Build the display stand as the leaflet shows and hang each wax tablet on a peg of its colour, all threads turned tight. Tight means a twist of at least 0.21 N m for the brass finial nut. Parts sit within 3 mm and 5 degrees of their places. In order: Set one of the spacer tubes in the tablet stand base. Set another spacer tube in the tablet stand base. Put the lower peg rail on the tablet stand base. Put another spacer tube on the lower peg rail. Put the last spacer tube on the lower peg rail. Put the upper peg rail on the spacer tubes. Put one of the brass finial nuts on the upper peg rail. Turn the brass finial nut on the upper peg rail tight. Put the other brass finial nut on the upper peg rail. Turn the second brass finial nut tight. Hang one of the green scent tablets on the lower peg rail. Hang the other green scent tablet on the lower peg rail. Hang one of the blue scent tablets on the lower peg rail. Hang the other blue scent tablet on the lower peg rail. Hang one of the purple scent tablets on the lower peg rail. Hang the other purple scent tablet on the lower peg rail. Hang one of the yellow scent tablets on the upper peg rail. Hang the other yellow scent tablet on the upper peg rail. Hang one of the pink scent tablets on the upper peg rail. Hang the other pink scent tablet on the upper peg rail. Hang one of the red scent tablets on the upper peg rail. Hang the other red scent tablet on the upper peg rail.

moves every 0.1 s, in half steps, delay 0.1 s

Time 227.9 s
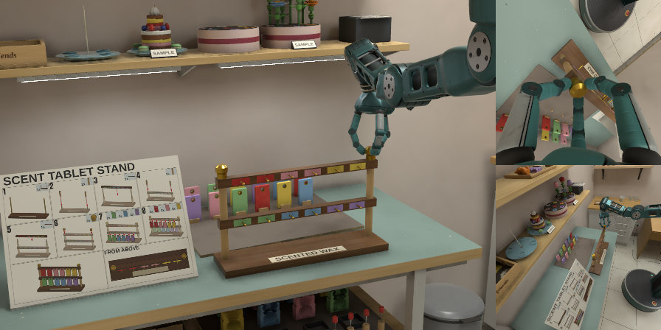C517 R574608631487596476418476448024t500478651i517510652m483510652e581557571

R506498494498608499500
R506498494498602499500
R504498495498576499500
R502498494498546499500
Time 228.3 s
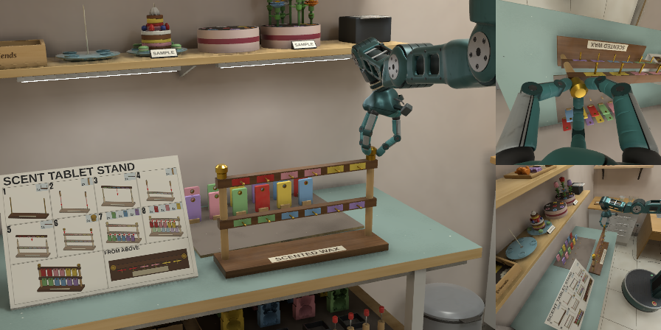C517 R574608631474596491405476517024t500480650i518510652m483510653e584548574

R501498496500522500500
Rt500518491i472486482
Ri472486482
Ri472486482
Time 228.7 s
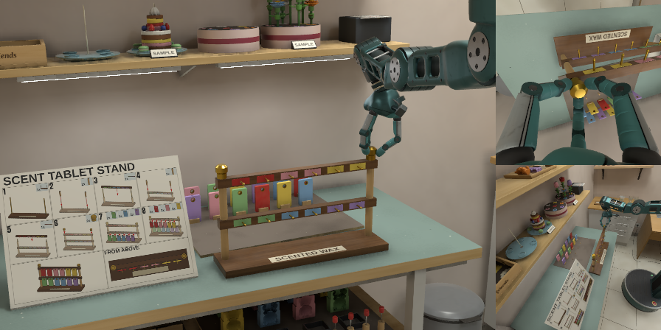C517 R574608631474596495408477530024t500480650i517510652m482510653e585549574

Rt500514494i478489488m523487486
Rt500505498i492496496m509495496
Rt500499500i501500500m499500500
R503500499t500499500
Rt500498500i501501500m499500500
Rt500497500i501501499m499500499
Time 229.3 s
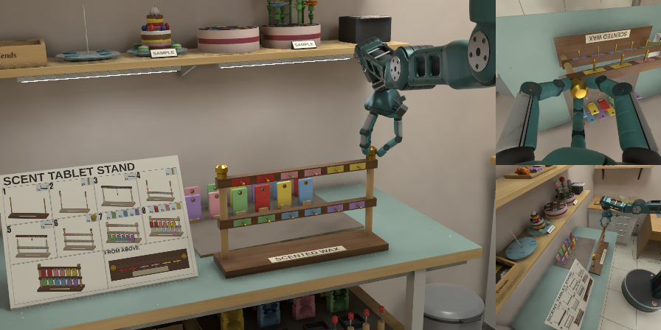C517 R575608630474596494408476531029t500479651i520511652m480512654e585549574

Rt500496500i503502499m498501499
Rt500499500
Ri502501500
R498498499t500500501i502501501m497502500
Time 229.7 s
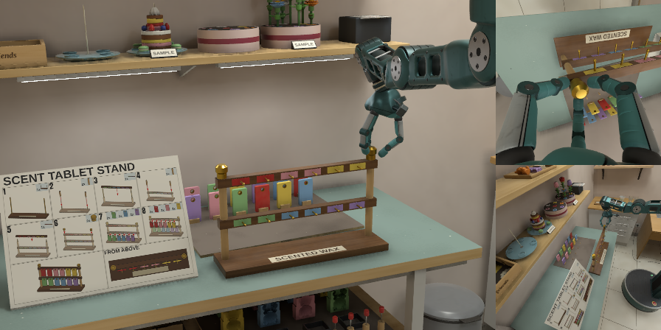C517 R575608630473596494408476531034t500476651i522513651m478513653e585549574

R498498499500498500500t500498501
R497492501500486500500t500497501
R497484501499470502500t500497501
R499474502499452502500
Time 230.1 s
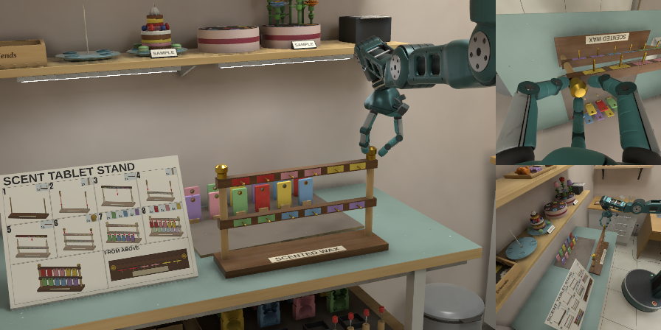C517 R575606631474596492406476524038t500474652i523514652m475514653e585548574

R501468503500442500500t500496500i503502500m498501499
R502466507503456499500t500491500i508504500m494504499
R504472512506478502500t500488500i511506500m490506500
R508478524512510508500
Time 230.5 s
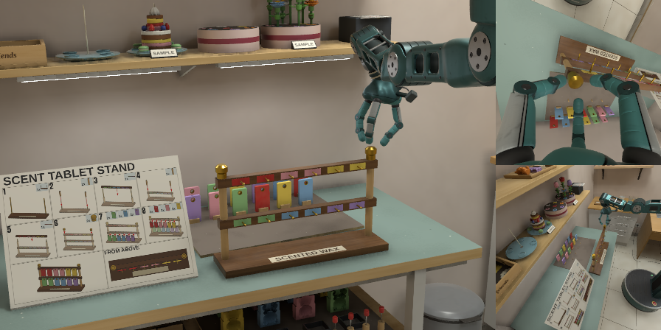C517 R575600631477596485403476491048t500467652i528516652m472516652e583547574

R515488541520536516500m495503500
R527510567530552523500t500498500
R538538584537560528500
R545564588542558530500
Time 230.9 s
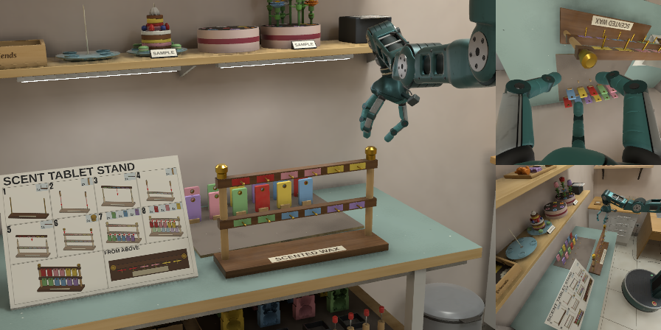C517 R579599643464593510408463512063t500460652i535520653m466520652e589548575

R549582583548550527500
R548592574551544524500
R544590567552538521500
R535572551543526515500
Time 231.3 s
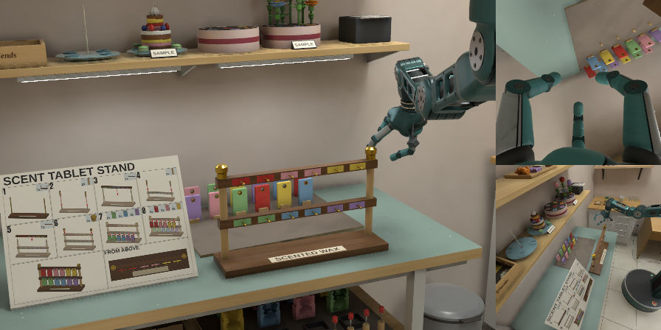C517 R588614660458576549423442525064t500460652i535520653m465520652e598565570

R525548532531516509500
R512524515518510504500
R503510503
hold
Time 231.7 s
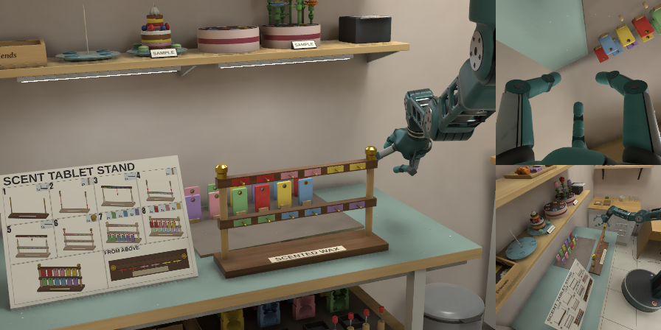C517 R593625669461559571432430520064t500460652i535520653m465520652e601575565

R500502500
hold
hold
hold
hold
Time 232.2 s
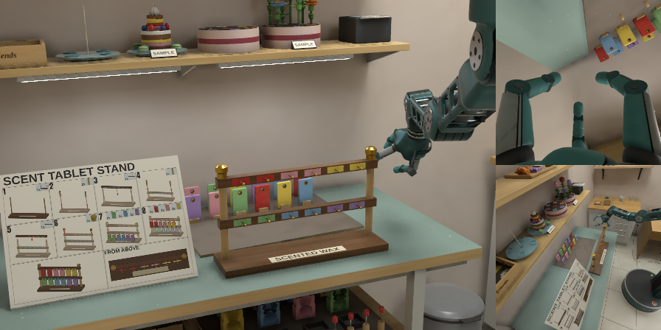C517 R594625669462558572432430520064t500460652i535520653m465520652e601575565

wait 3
B503500500
B513500500
R497502501 B526500500
B539500501
